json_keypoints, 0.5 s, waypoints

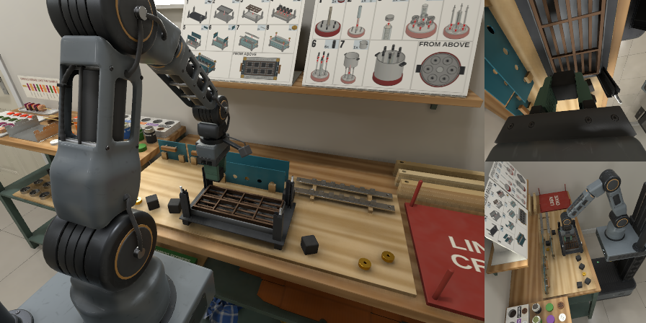R 438 11 145, 0 1 -100, -100 0 0, 33. Base. Camera -120 -298 560, 79 32 -52, 36 -93 -3
{"arm": {"points": [437.9, 9.9, 265.0, 464.4, 11.0, 145.0, 411.1, 10.9, 145.0]}, "base": [0.0, 0.0, 0.000]}

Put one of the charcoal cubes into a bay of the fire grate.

{"arm": {"points": [440.4, -34.7, 230.2, 462.6, -34.9, 110.3, 419.0, -35.2, 110.1]}}
